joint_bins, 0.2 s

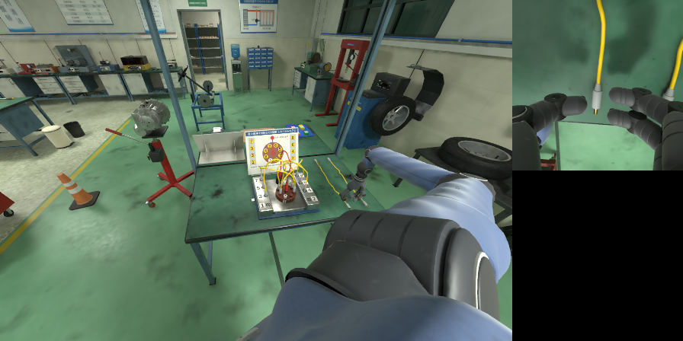R joints -38 70 28 64 -75 -9 172, 295 -1018 856, -2 3 -100, -50 -87 -1, 25, tips 0 -25 158, 15 23 160, -15 23 160. Torso joints 906. Base. Head -40 39. Camera 117 -67 1732, 59 -49 -64, -64 -77 0

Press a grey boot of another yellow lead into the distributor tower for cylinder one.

130 126 126 127 129 127 131 42 128 128 128 128 128 128 128 128 128 128 128 128 128 128 128
